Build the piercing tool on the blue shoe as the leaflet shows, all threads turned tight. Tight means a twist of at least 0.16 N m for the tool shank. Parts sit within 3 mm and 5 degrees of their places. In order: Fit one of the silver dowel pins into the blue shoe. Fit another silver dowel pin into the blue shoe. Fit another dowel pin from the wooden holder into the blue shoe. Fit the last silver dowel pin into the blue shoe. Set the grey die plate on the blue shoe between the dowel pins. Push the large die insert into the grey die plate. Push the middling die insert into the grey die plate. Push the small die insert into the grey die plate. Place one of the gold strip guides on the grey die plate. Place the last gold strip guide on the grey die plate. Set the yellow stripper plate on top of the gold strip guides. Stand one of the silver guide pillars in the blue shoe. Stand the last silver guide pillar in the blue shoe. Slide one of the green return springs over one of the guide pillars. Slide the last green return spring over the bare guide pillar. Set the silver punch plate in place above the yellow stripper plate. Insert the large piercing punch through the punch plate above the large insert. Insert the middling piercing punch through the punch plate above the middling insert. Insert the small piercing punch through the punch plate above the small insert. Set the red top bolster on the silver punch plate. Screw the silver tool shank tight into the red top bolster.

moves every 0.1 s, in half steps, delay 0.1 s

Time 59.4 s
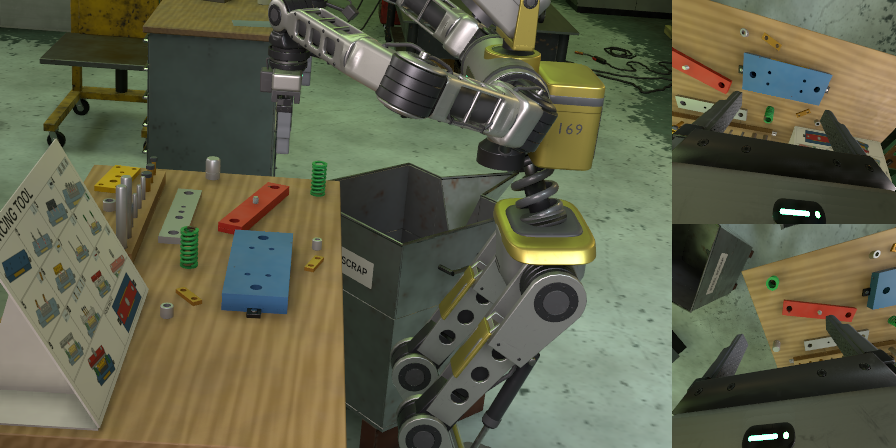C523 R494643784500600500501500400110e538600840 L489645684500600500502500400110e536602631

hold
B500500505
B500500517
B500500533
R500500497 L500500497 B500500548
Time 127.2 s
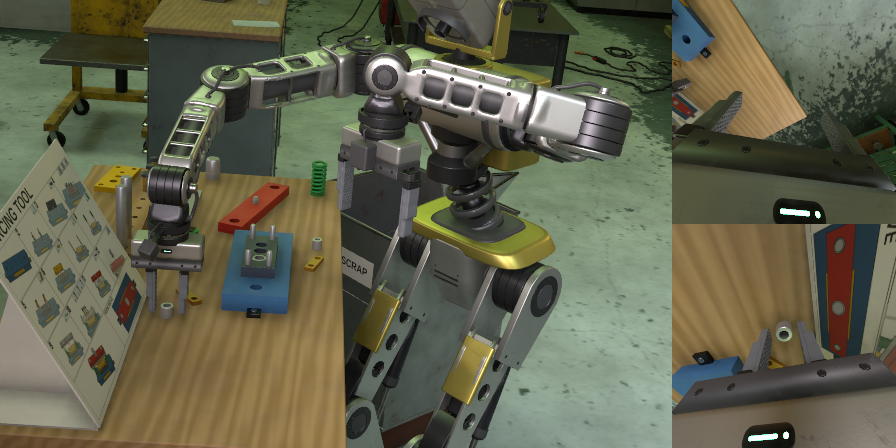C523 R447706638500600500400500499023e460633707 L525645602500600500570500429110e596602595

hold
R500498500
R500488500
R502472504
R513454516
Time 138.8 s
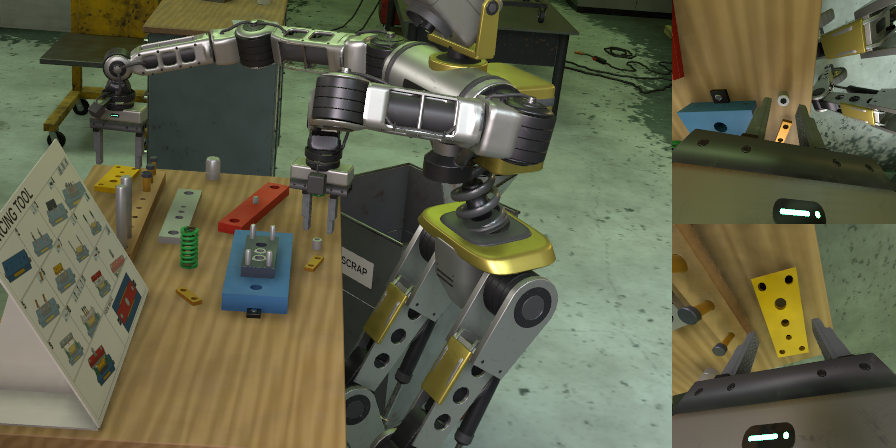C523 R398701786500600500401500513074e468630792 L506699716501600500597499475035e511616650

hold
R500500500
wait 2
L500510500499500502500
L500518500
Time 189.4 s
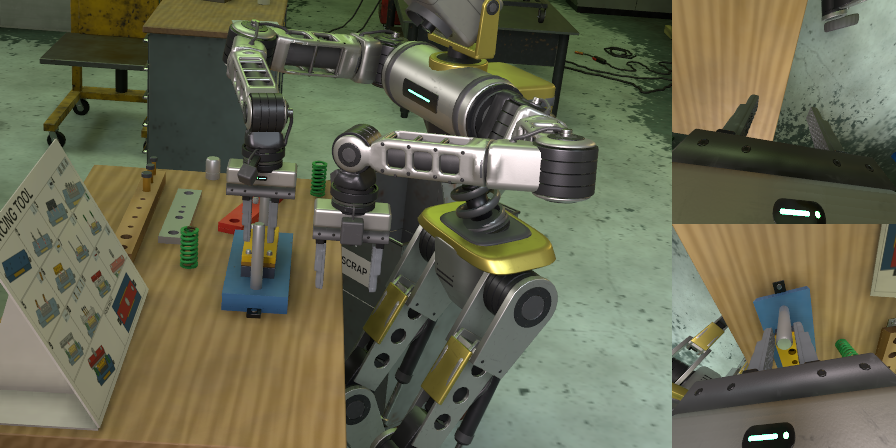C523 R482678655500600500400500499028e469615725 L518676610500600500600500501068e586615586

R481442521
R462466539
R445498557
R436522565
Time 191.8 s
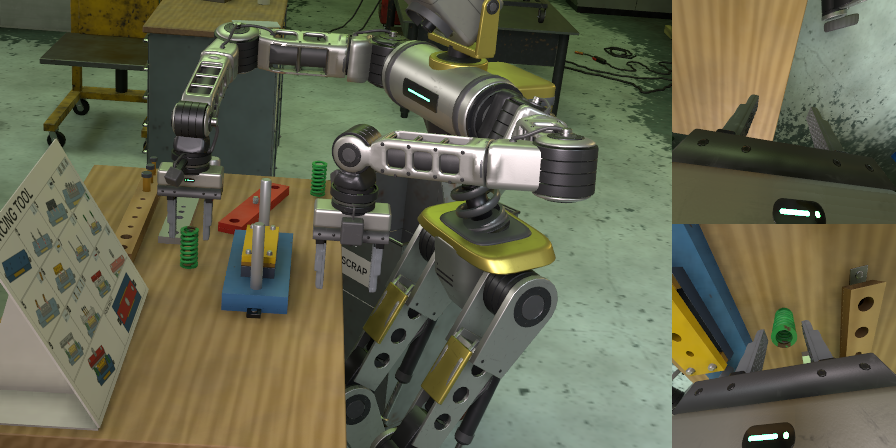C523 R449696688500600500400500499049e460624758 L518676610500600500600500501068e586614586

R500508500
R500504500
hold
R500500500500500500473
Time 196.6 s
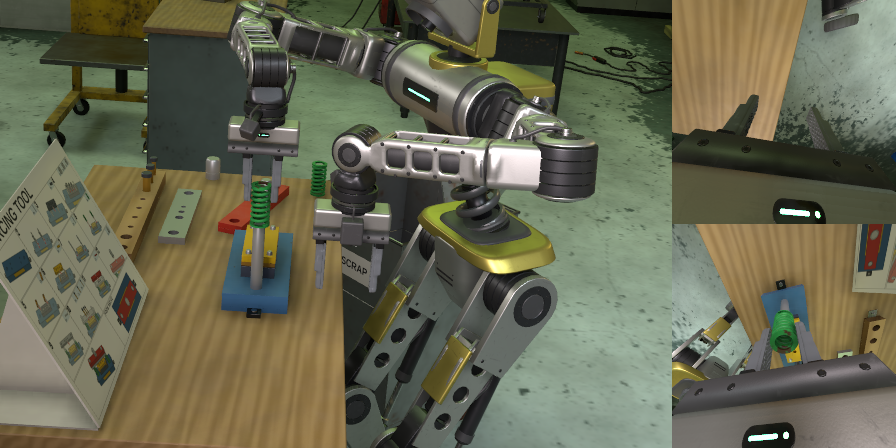C523 R482660653500600500400500499032e471607725 L518676610500600500600500501068e586614586

hold
hold
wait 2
R500502500
R500504500
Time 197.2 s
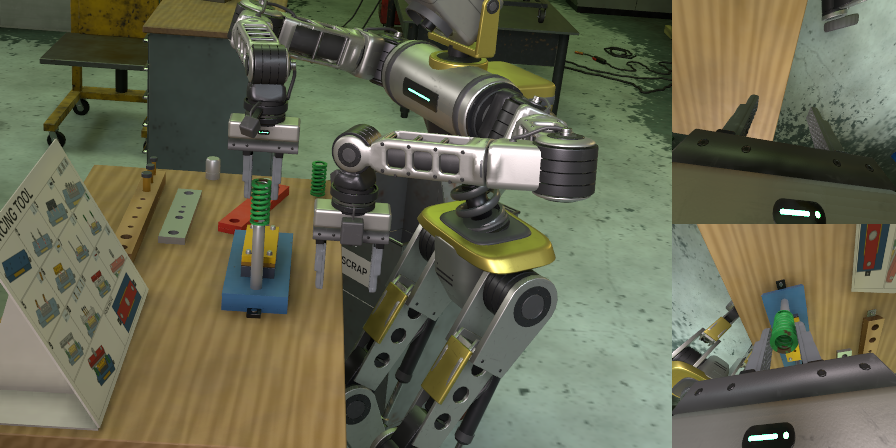C523 R482660653500600500400500499032e471606725 L518676610500600500600500501068e586614586

R500508500
R500508500
R500508500
R500508500
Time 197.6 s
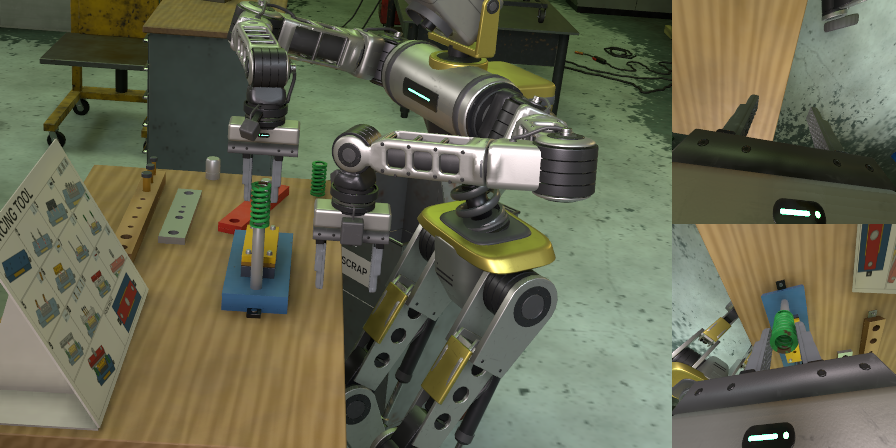C523 R482661653500600500400500499032e471607725 L518676610500600500600500501068e586614586

R500512500
R500516500
R500500500
hold
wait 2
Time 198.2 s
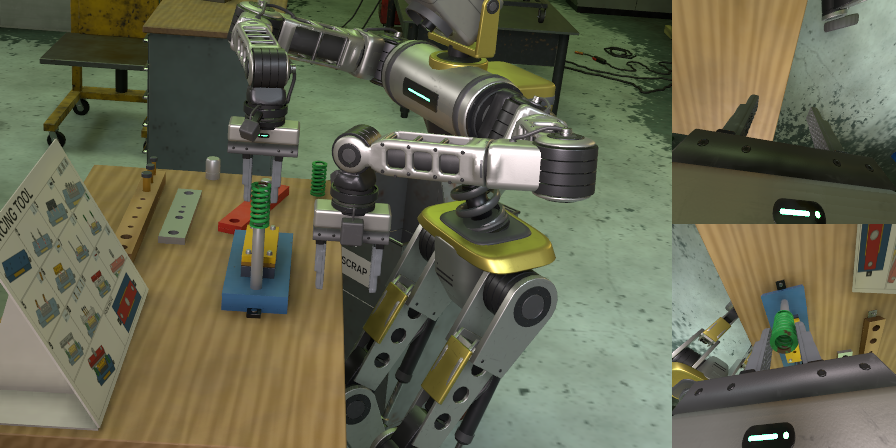C523 R482661653500600500400500499032e471607725 L518676609500600500600500501068e586614586

hold
hold
R500494500
R500490500
hold
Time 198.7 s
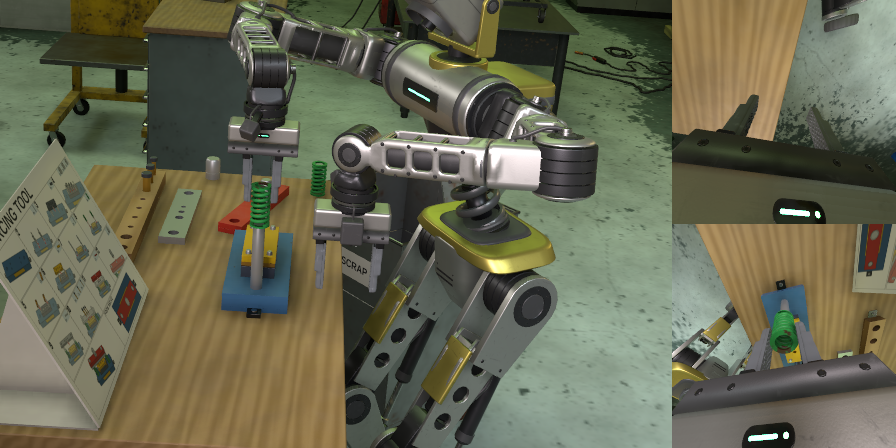C523 R482661653500600500400500499032e471607725 L518676610500600500600500501068e586614586

R500496500
hold
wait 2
R500500500499500502500
hold
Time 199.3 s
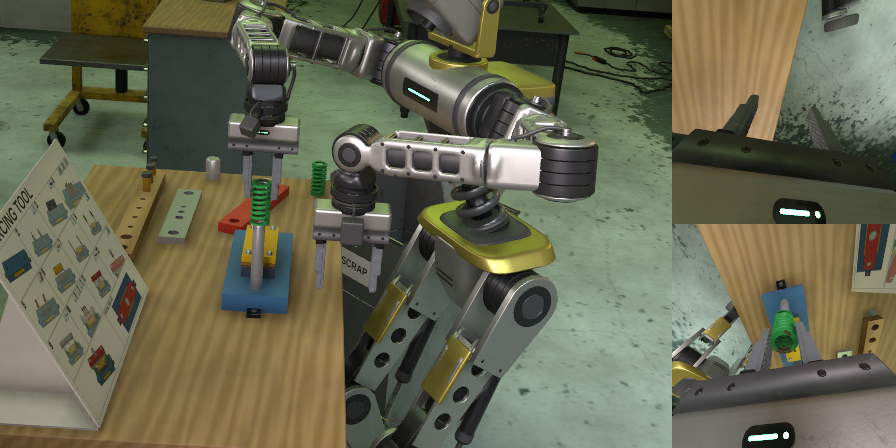C523 R482660653500600500400500499032e471606725 L518676610500600500600500501068e586614586

R500504500
R500506500
R500510500498500499500
R500510500
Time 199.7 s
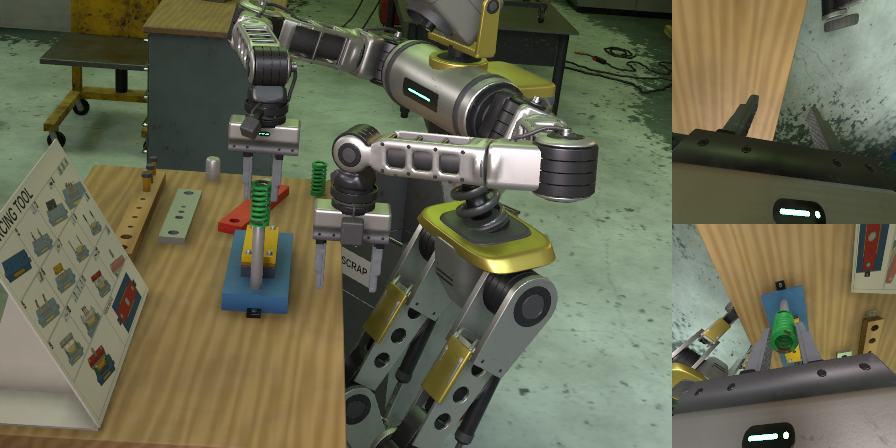C523 R482660653499600499400499499032e471606725 L518676610500600500600500501068e586614586

R500510500
R500514500
R500500500
hold
hold
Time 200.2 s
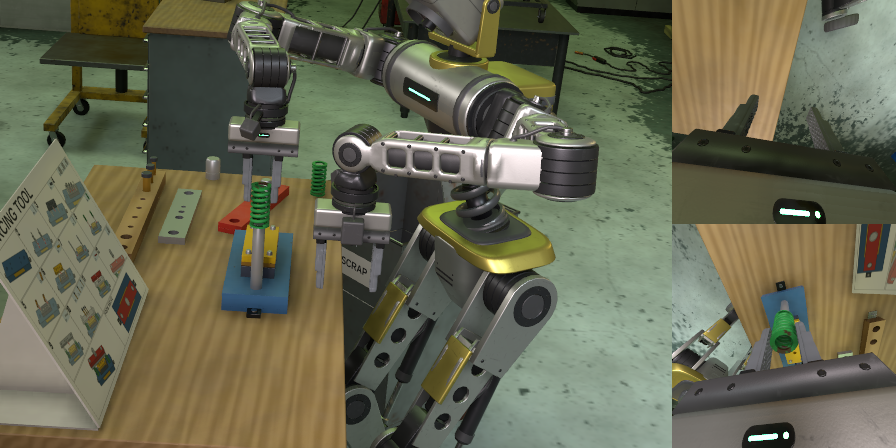C523 R482661653500600499400500499032e471607725 L518676610500600500600500501068e586614586

hold
hold
hold
R500494500
R502490501
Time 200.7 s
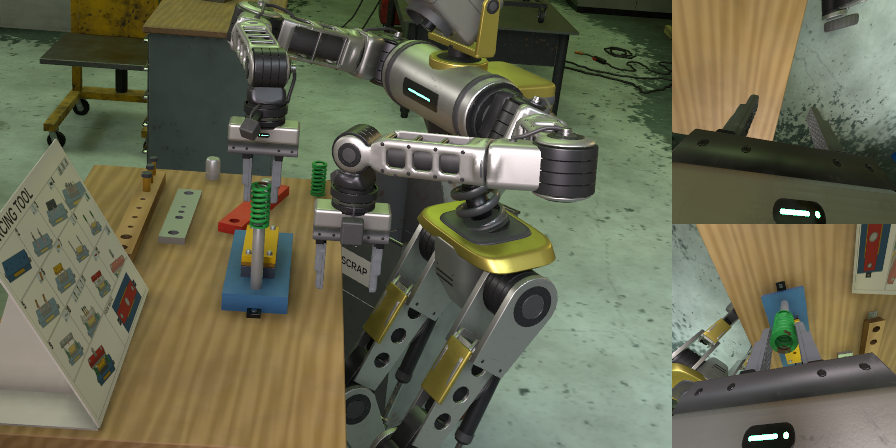C523 R482661653500600499400500499032e471607725 L518676610500600500600500501068e586614586

hold
R500496500
hold
hold
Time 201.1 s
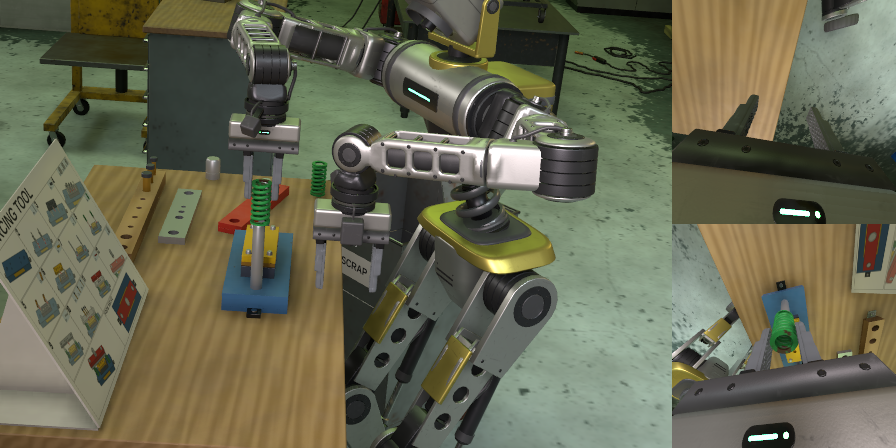C523 R482660653500600499400500499032e471606725 L518676610500600500600500501068e586614586

hold
hold
R500502500
R500504500502500501500
R500508500
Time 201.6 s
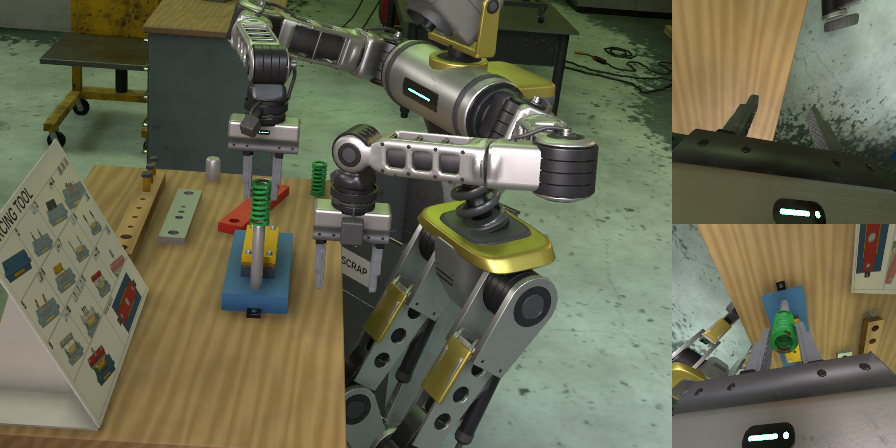C523 R482660653500600499400500498032e471606725 L518676610500600500600500501068e586614586

R500508500
R500508500
R500508500
R500512500
R500514500
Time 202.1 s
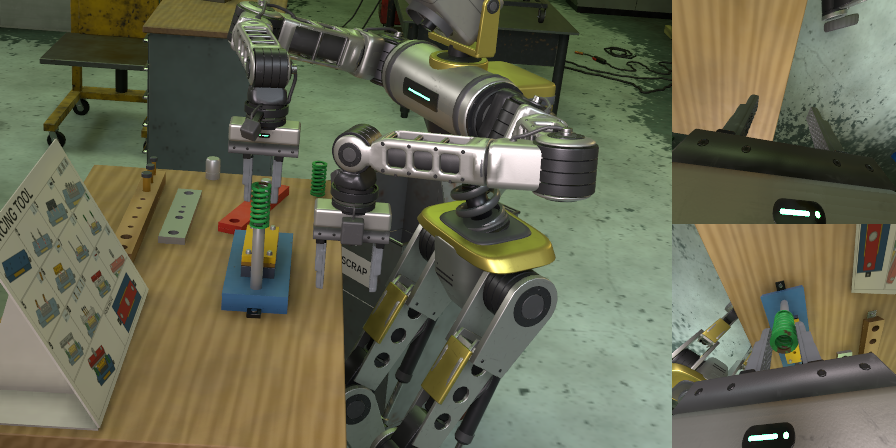C523 R482661653499600499400499499032e471607725 L518676610500600500600500501068e586614586

R500500500
hold
hold
hold
hold
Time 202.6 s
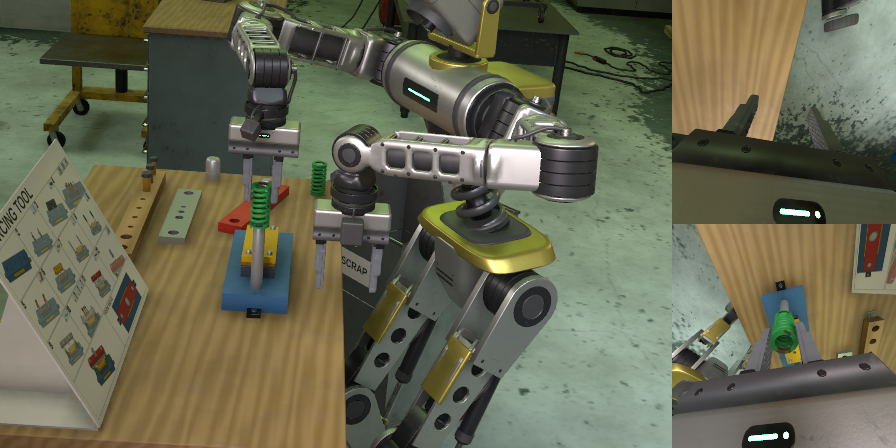C523 R482661653499600499400499498032e471607725 L518676610500600500600500501068e586614586

hold
R500494500
R500490500
hold
R502496501
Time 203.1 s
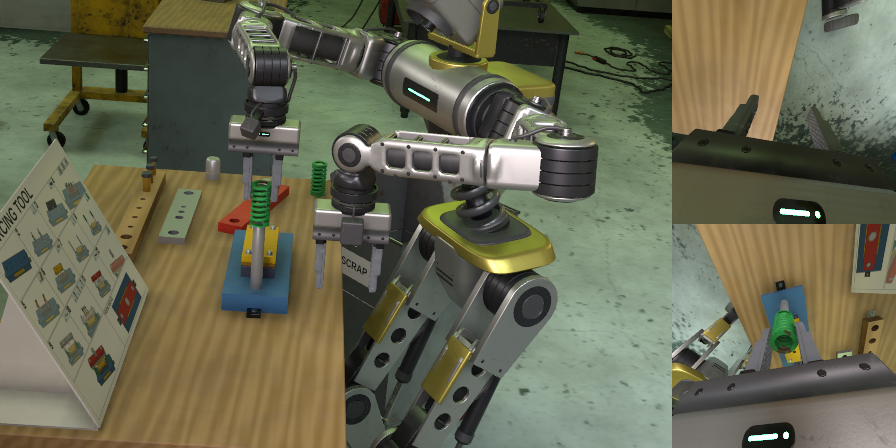C523 R482660653499600499400499499032e471606725 L518676610500600500600500501068e586614586

hold
R500498500
hold
hold
hold
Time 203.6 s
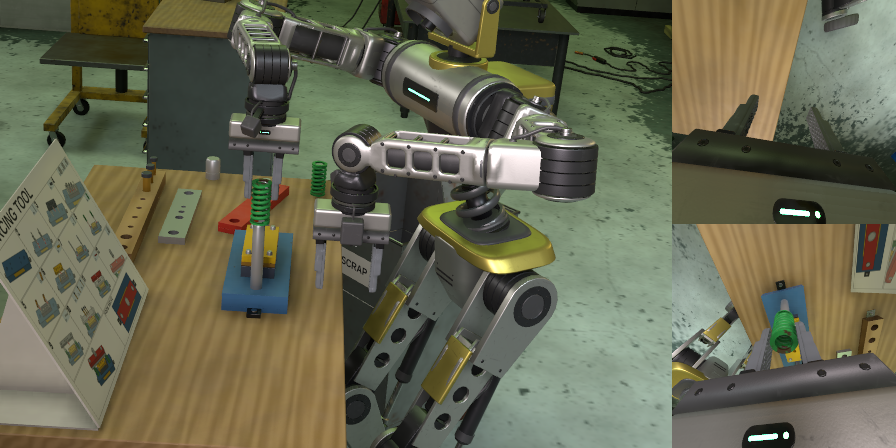C523 R482660653499600499400499499032e471606725 L518676610500600500600500501068e586614586

R499500504
R499502509498500499500
R498506506
R499508502
R500510500
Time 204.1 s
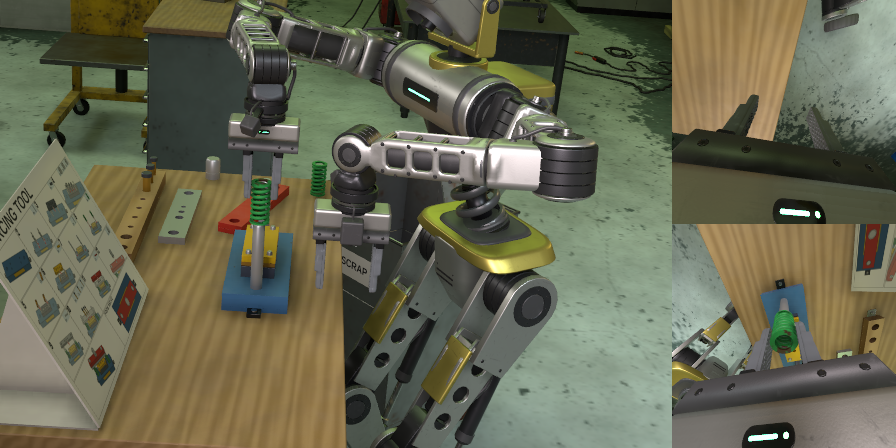C523 R482660654500600499400500499032e470606726 L518676610500600500600500501068e586614586

R500510500
R500510500
R500508500
R500506500
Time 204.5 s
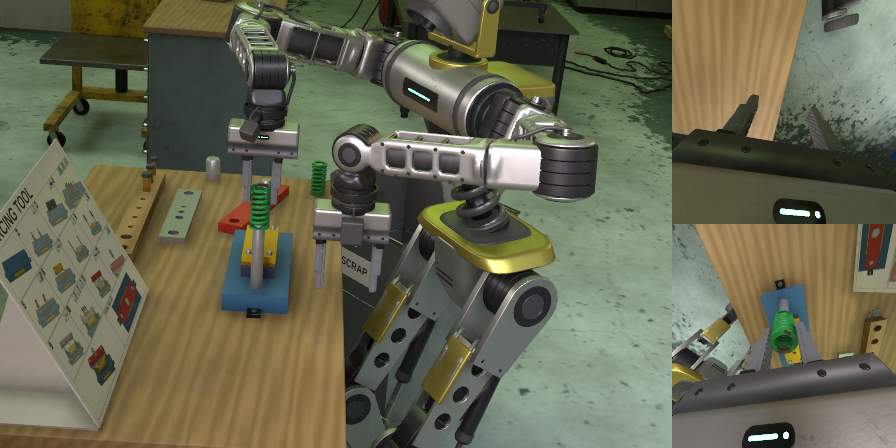C523 R482662654500600499400500499032e470608726 L518676610500600500600500501068e586614586

R500502500
hold
hold
R500510500
R500526500
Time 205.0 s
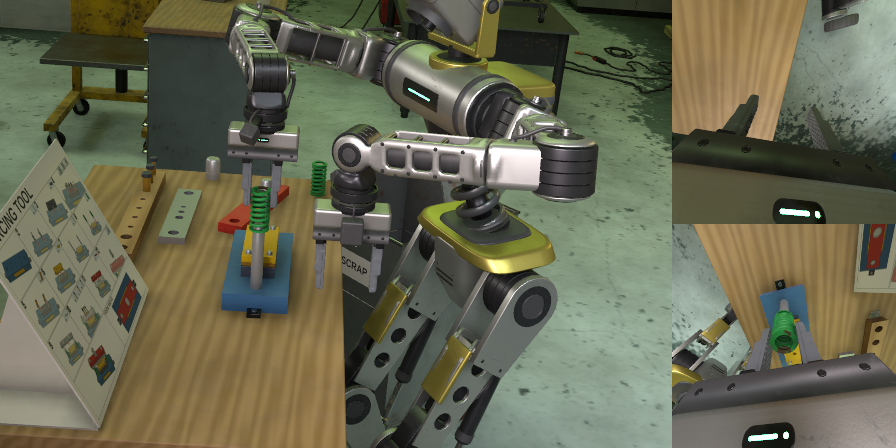C523 R482663654500600499400500499032e470608726 L518676610500600500600500501068e586614586

R500548500
R500562500
R500570500
R500570500
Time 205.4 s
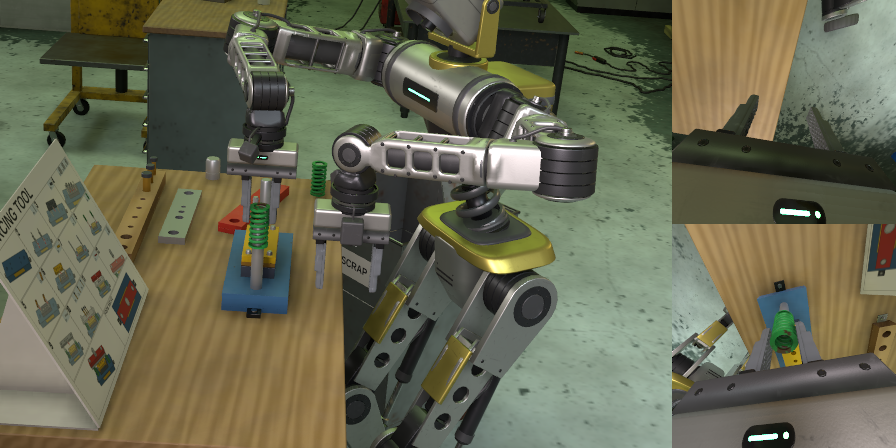C523 R482672654500600499400500499032e469612726 L518676610500600500600500501068e586614586

R500566500
R500556500
R500540500
R500524500
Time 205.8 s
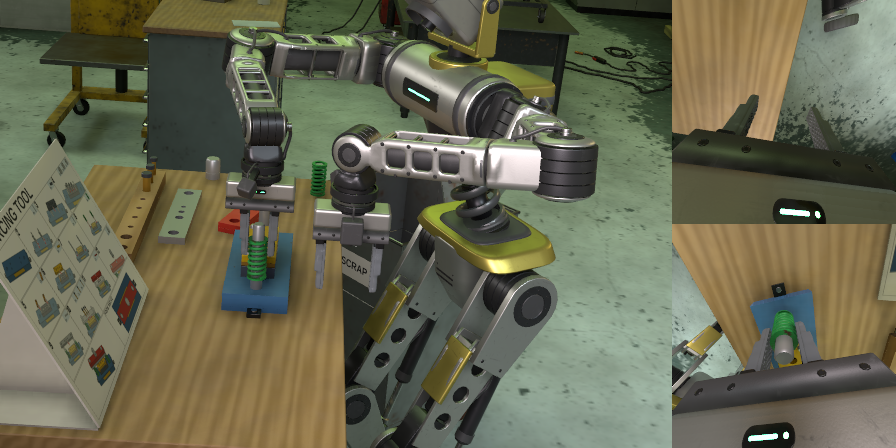C523 R482686654500600499400500498032e469620725 L518676610500600500600500501068e586614586

R500510500
R500504500500500500510
R500502500500500500509
hold
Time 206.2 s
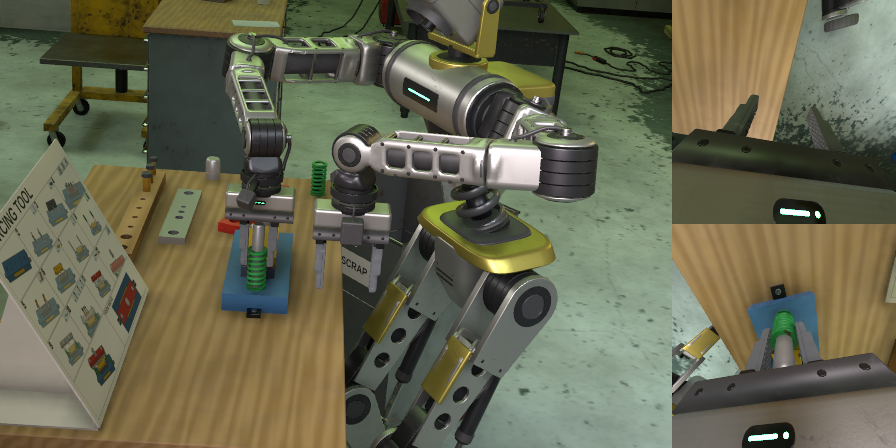C523 R482690654500600499400500499041e469622725 L518676610500600500600500501068e586614586

hold
R500498500
R500490500
R500478500
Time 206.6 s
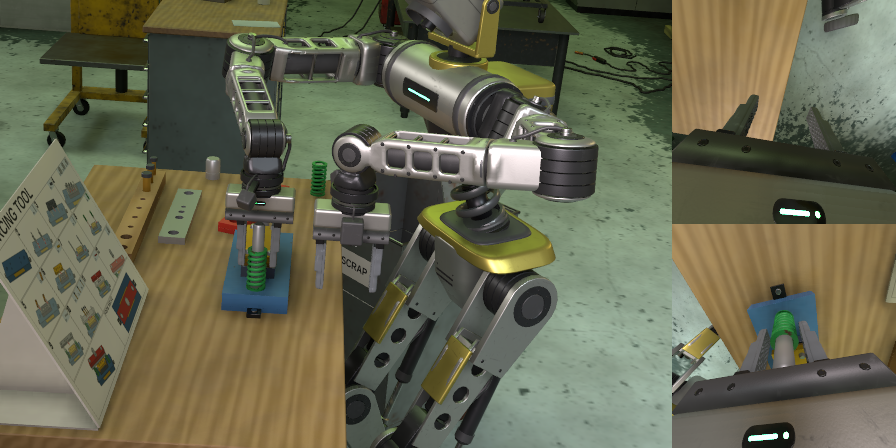C523 R482690654500600499400500498041e469622725 L518676610500600500600500501068e586614586

R500458500
R500440500
R500426500
R502422501
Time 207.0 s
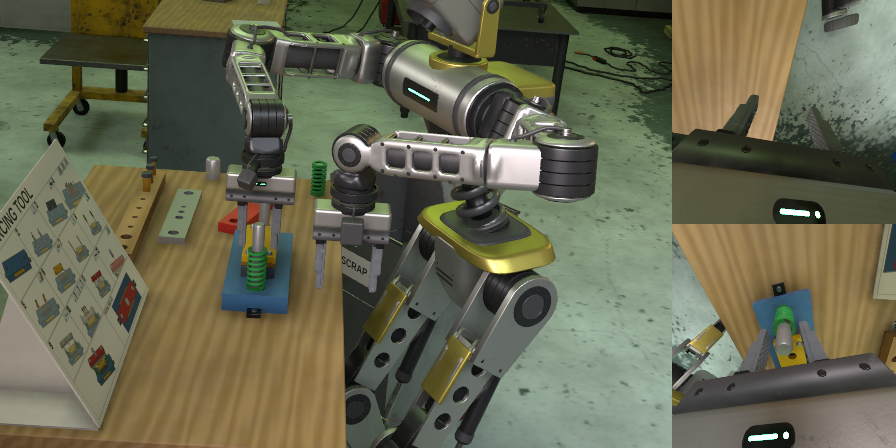C523 R482680654500600499400500499041e469617725 L518676610500600500600500501068e586614586

R502426501
R500436500
R500454500
R500470500
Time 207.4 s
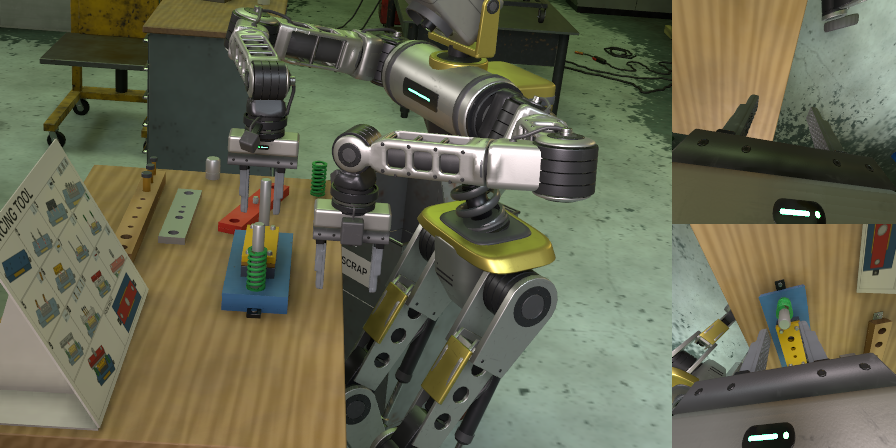C523 R482665654500600498400500499041e470610726 L518676610500600500600500501068e586614586

R500486500
hold
hold
hold
B496500504
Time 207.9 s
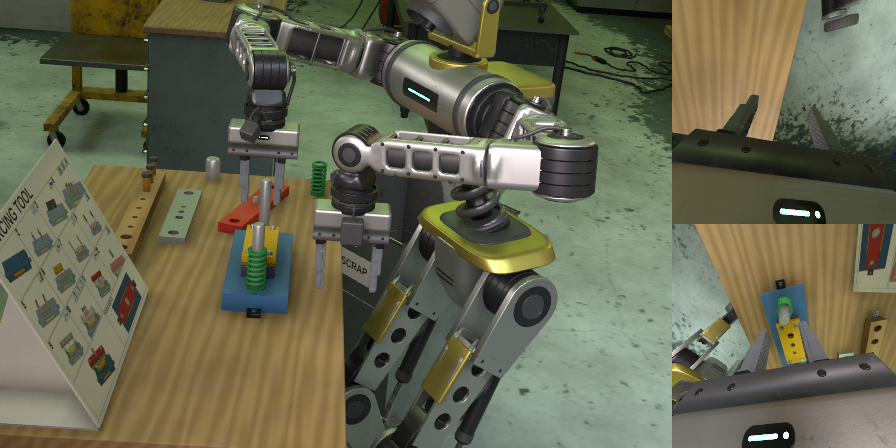C523 R482662654500600499400500498041e470608726 L518676610500600500600500501068e586614586

B484500517
B468499534
L507498500 B455498548
R507496500 B449498554
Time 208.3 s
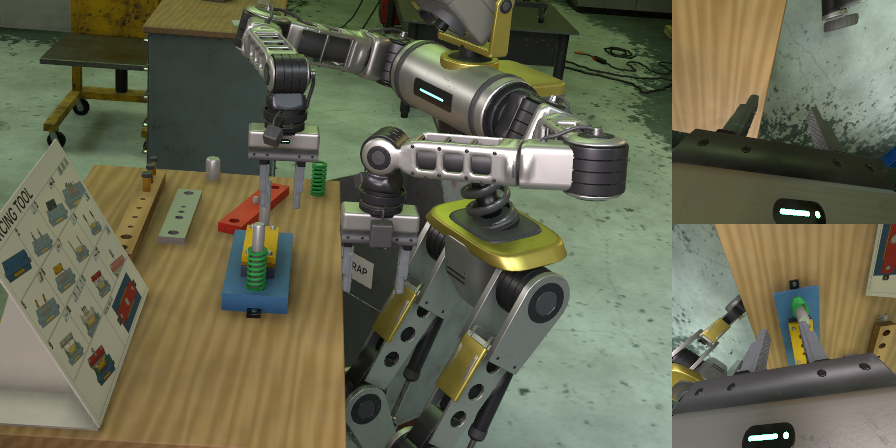C523 R493663652500600499400500492041e475608724 L532676610500600500600500508068e597614589

B451498552
B460498543
R496502499 B475499527
hold
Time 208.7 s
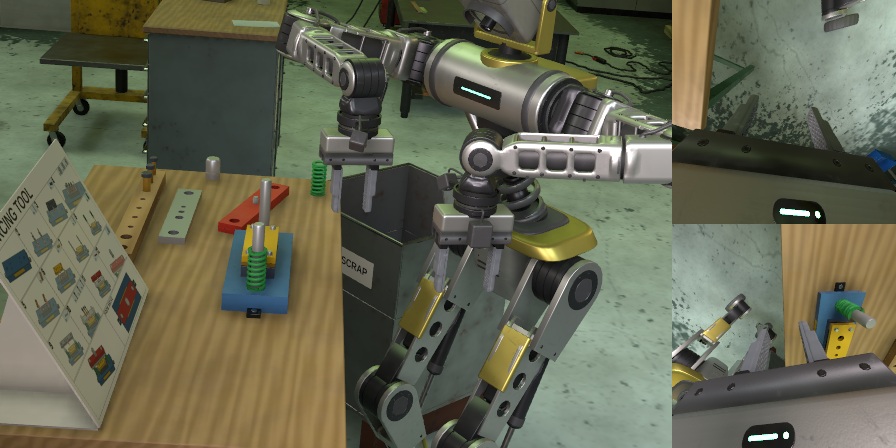C523 R521662652500600499402500478041e493608720 L565676616499600500598501522068e633614605

R493504500 L494502498
hold
hold
hold
